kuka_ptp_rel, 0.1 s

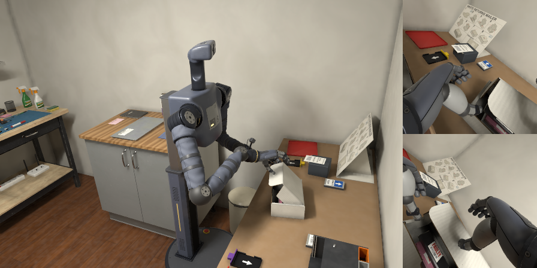R joints 33 34 -71 127 -14 -53 44, 455 22 1007, 57 20 -80, 54 64 55, 69, tips 14 5 124, 21 89 125, 4 90 126, -13 90 121, -28 92 108. L joints -15 19 -42 125 -54 -76 135, 411 134 931, 76 -30 -58, -37 -93 -1, 71, tips 15 -4 125, 21 -91 126, 4 -90 126, -13 -89 122, -28 -90 108. Torso joints 797. Base. Camera 730 -1289 1789, -43 81 -41, 89 44 -7

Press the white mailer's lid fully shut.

R: PTP_REL {A1 0.05, A2 -0.02, A3 0.01, A4 -0.08, A5 0.05, A6 0.04, A7 -0.01}
R: GRIP(69.9)
L: PTP_REL {A1 1.38, A2 2.59, A3 1.52, A4 2.23, A5 5.95, A6 -0.62, A7 -5.07}
L: GRIP(96.0)
L: SET_thumb({thumb_x 0.0, thumb_y 2.6, thumb_z -1.8})
L: SET_middle({middle_x 0.0, middle_y -2.3, middle_z -0.7})
L: SET_little({little_x 0.0, little_y -1.4, little_z -0.2})
